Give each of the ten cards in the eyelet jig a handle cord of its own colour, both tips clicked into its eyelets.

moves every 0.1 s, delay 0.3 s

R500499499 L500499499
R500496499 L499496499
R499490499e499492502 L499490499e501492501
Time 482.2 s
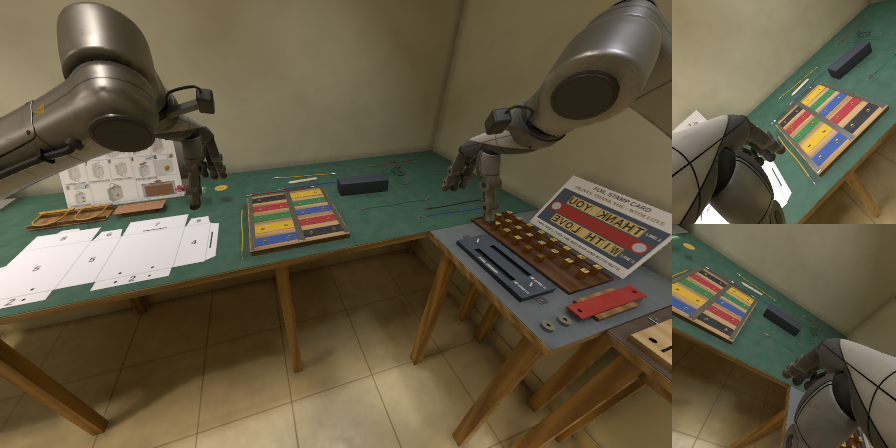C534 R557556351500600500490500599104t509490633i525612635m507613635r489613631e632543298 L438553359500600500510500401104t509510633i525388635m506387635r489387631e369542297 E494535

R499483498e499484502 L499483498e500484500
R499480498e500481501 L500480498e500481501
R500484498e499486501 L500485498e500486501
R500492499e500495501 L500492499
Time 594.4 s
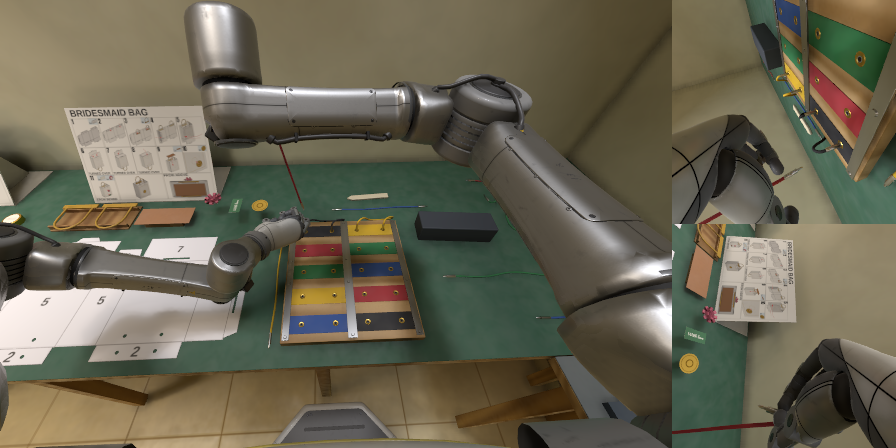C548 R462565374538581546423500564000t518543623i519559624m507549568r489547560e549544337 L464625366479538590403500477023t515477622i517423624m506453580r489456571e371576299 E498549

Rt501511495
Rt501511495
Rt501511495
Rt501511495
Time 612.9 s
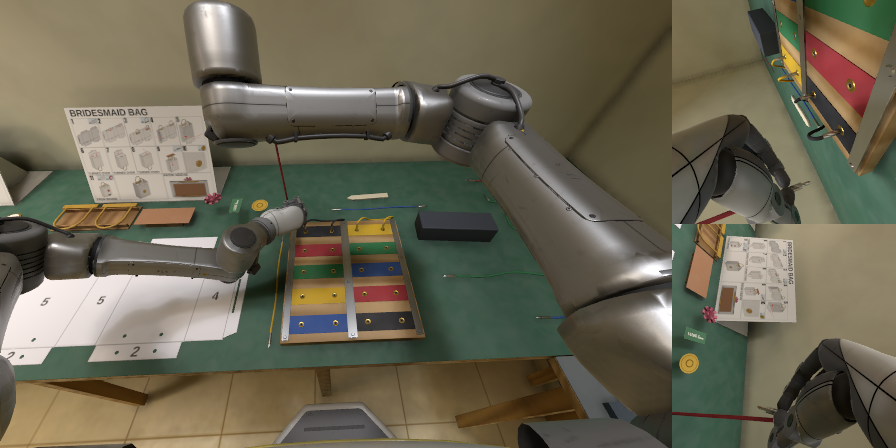C548 R462565374538581546423500564000t518543623i520558624m507549568r489547560e548544337 L465628378479538590403502477000t518458623i519442624m507453580r489456571e374576302 E498549

Lt501490495i502510494
Lt501490496m500500497r500500497
Lt501489496i501510495m500500497r500500497
Lt501489496m500500497r500500497
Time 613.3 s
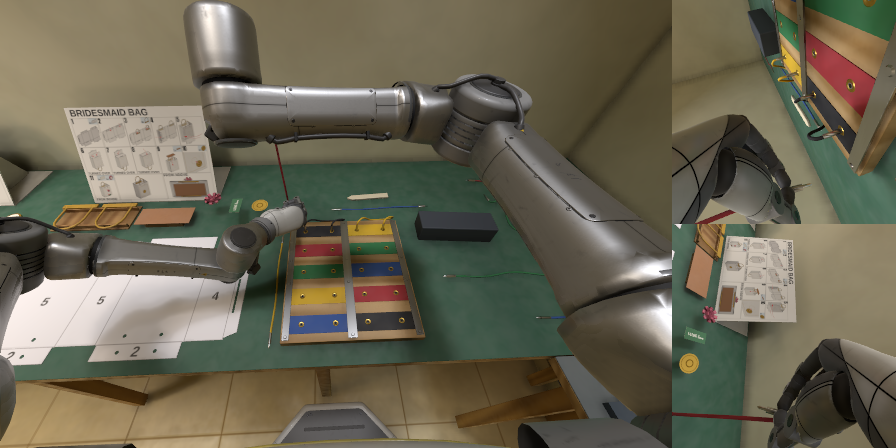C548 R462565374538581546423500564000t518543623i520558624m507549568r489547560e548544337 L465628378479538590403502477000t518458623i520442624m507453577r489456569e374576302 E498549

Lt501489495m500500497r500499497
Lt501489495m500500497r500499497
hold
Lt501489495m500500497r500499497
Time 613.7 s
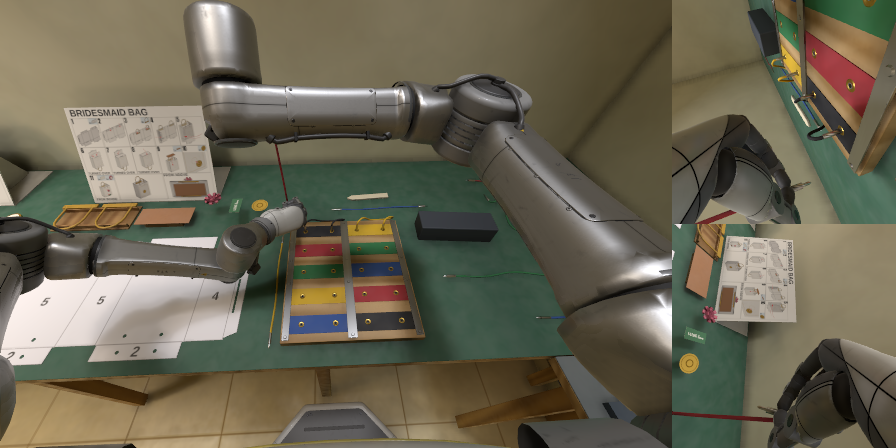C548 R462565374538581546423500564000t518543623i520558624m507549568r489547560e548544337 L465628378479538590403502477000t518458623i519443624m507453574r489456566e374576302 E498549

L502499499
Lt501489495m500499497r500499498
hold
hold
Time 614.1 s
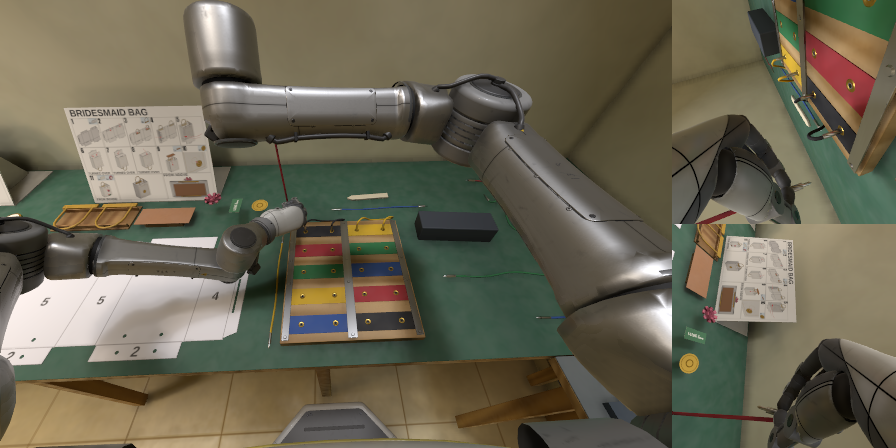C548 R462565374538581546423500564000t518543623i520558624m507549568r489547560e548544337 L465628378479538590403502477000t518458623i519443624m507453570r489455562e374576302 E498549

R508506499501498500500
R516514500502497499500
R525523501504496498500
R531529501505494497500
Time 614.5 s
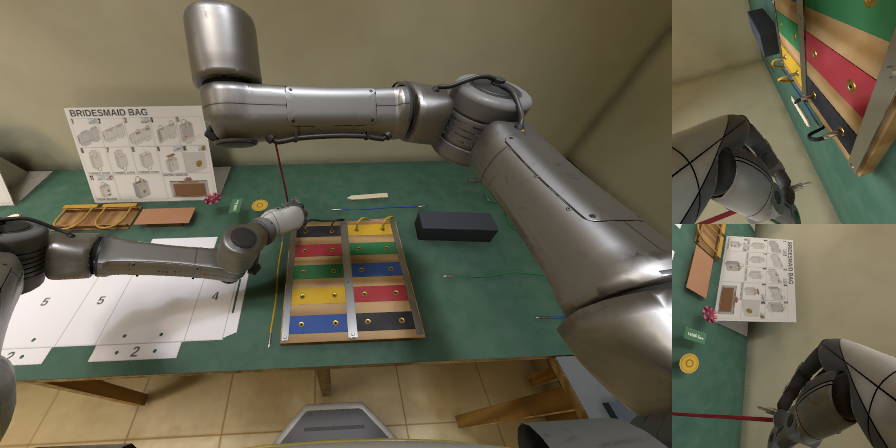C548 R462565374537581546423499564000t518543623i520558624m507549568r489547560e548544337 L465628378479538590403502477000t518458623i519443624m507452568r489454560e374576302 E498549

R536535502506493497500
R539538502507493496500e545523494 L501499498
R540539502507492496500 L503500494499500500500
R540539502507492496500 L506501490
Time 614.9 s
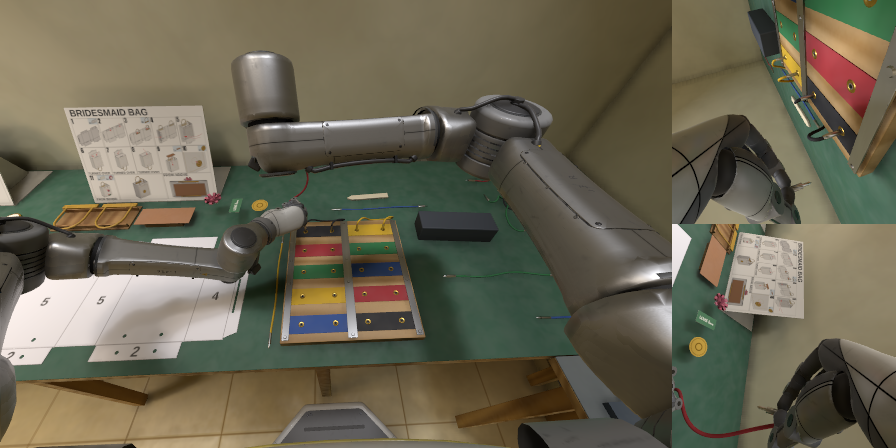C548 R472576375536576554418498558000t518543623i520558624m507549568r489547560e559550337 L465628378479538590403502477000t518458623i519443624m507452568r489454560e374576302 E498549

R540540502507492496500 L510502486498501500500
R540540502507492496500 L513503483497501501500
R541540502507492496500 L514505480497500501500
R540540502507492497500e544521475 L515507477497500500500
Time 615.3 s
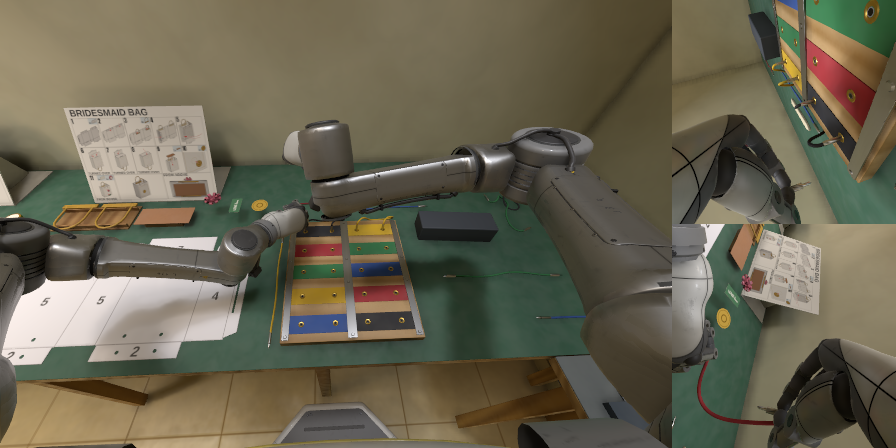C548 R488592377533568565412497548000t518543623i520558624m507549568r489547560e579560334 L466628375480539590403502477000t518458623i519443624m507452568r489454560e374577302 E498549

R538541499507492497500e540519474 L514511476496500500500
R534542495507492496500 L511514478496500500500
R525542488506493496500 L507516482497500500500e506511500
R516539481505494497500 L503517486498500500500e504509499
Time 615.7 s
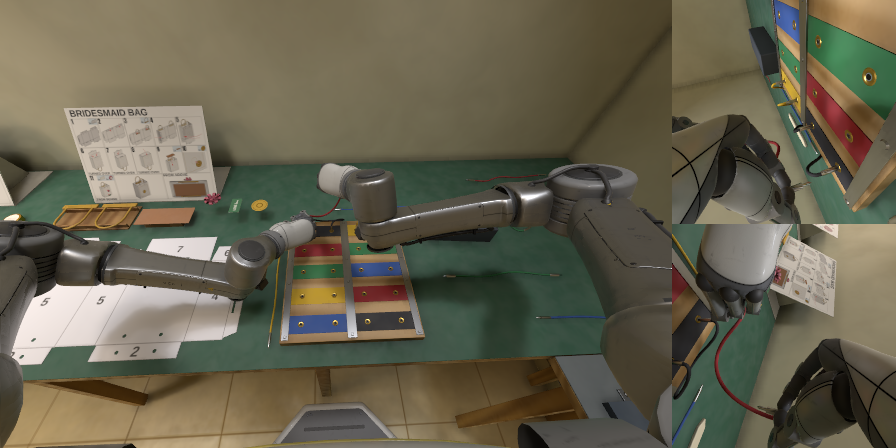C548 R506611379528558577407498536000t518543623i520558624m507549568r489547560e602572322 L472632366480544587403500478000t518458623i519443624m507452568r489454560e377581303 E498549

R507532479504495498500 L501515490498500500500
R503523482504496498500 L500511492498500499500
R501512489 L500506495
hold
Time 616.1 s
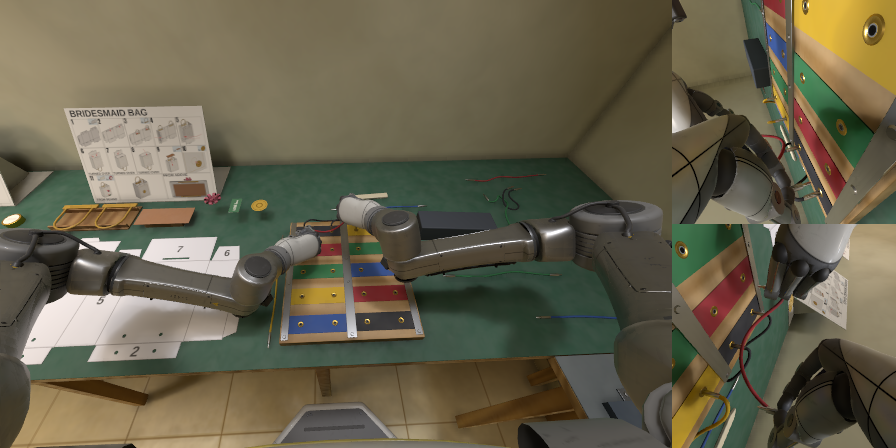C548 R513625374523551583404499527000t518543623i520558624m507549568r489547560e609580314 L474639360480547586403500478000t518458623i519443624m507452568r489454560e378584303 E498549

R499500499
hold
hold
hold
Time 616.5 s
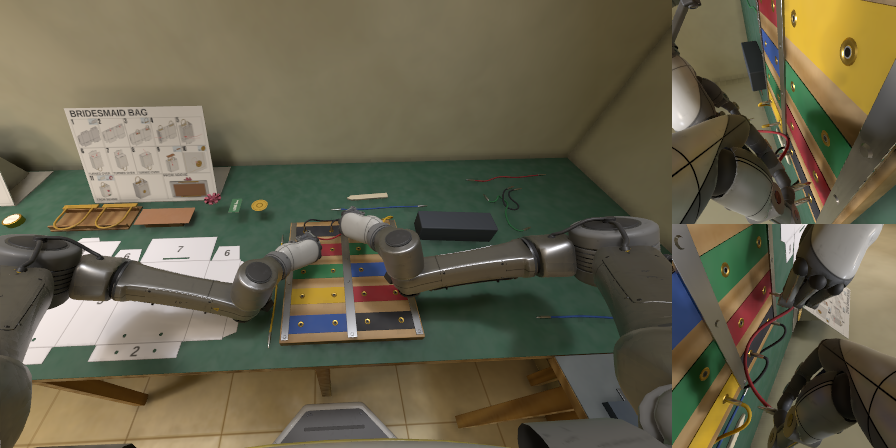C548 R514630370522548585403500525000t518543623i520558624m507549568r489547560e611586310 L474641359481549585403500478000t518458623i519443624m507452568r489454560e378586302 E498549

hold
R499498500 L499499499
hold
hold
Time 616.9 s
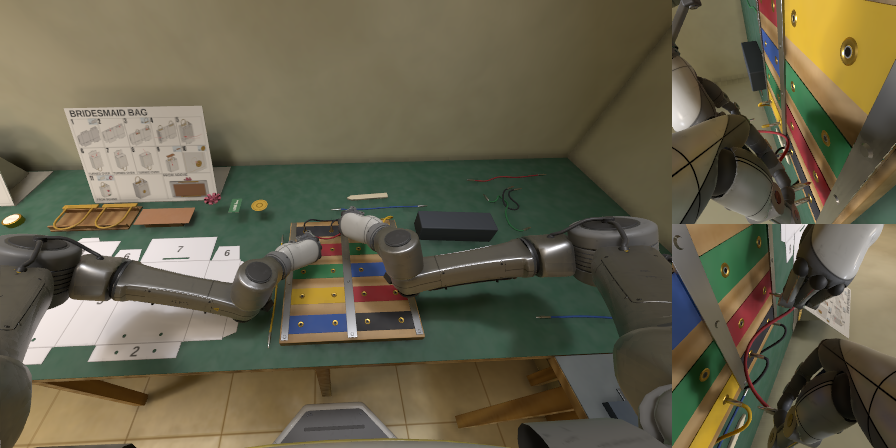C548 R514630370522549585403500525000t518543623i520558624m507549568r489547560e611586310 L474641359481549585403500478000t518458623i519443624m507452568r489454560e378586302 E498549

hold
L502500497
L504501495
L503501495
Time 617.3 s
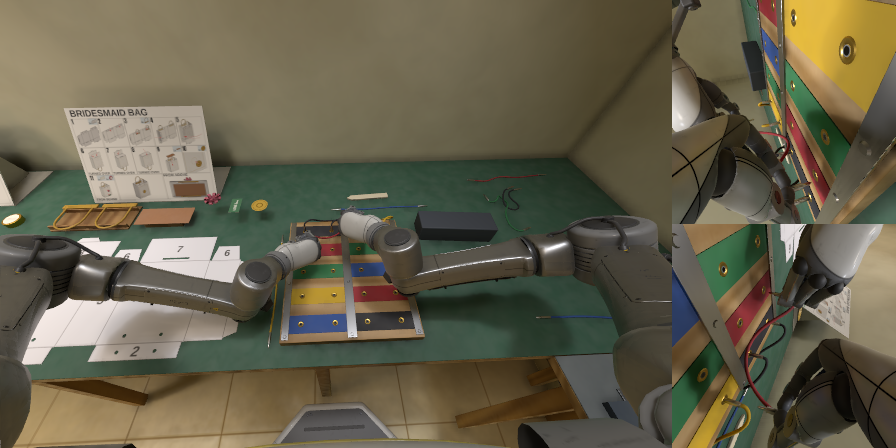C548 R513630370522549585403500525000t518543623i520558624m507549568r489547560e611586311 L474641359481549585403500478000t518458623i519443624m507452568r489454560e378586301 E498549

L501501497
L500503499
L500504499
L500503499
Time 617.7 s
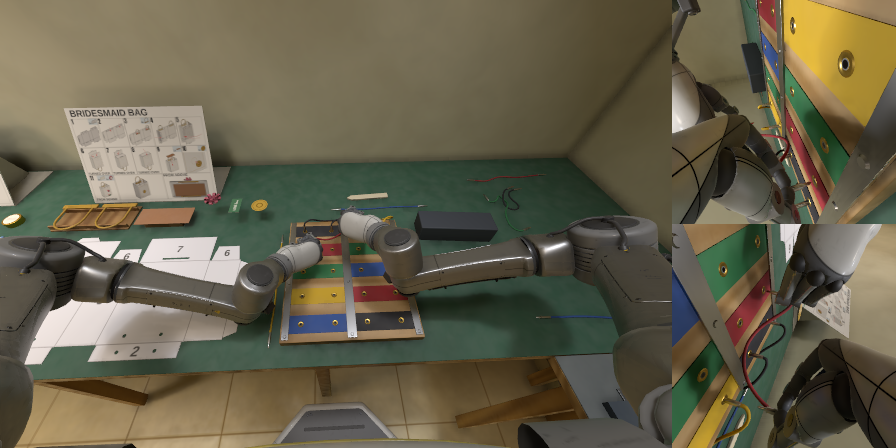C548 R513630370522549585403500525000t518543623i520558624m507549568r489547560e611586311 L475642357481549585403500478000t518458623i519443624m507452568r489454560e379587301 E498549

L500502499
L500502498
hold
L499501499
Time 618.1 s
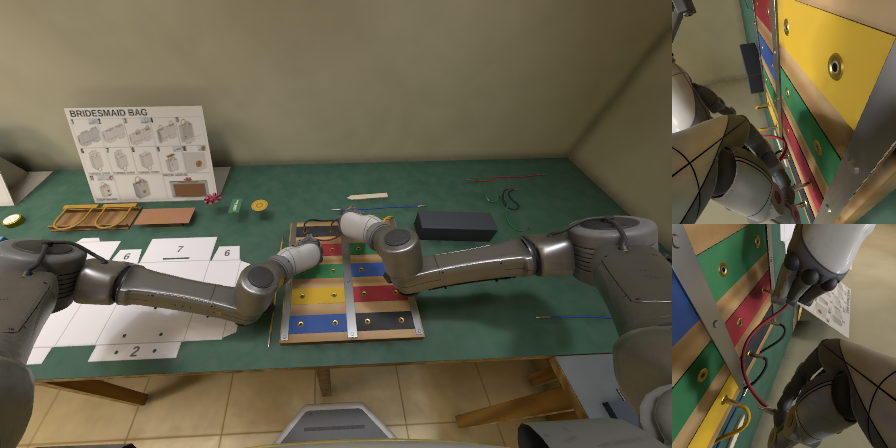C548 R513630370522549585403500525000t518543623i520558624m507549568r489547560e611586311 L475643357481548585402500478000t518458623i519443624m507452568r489454560e379589301 E498549

hold
hold
hold
hold
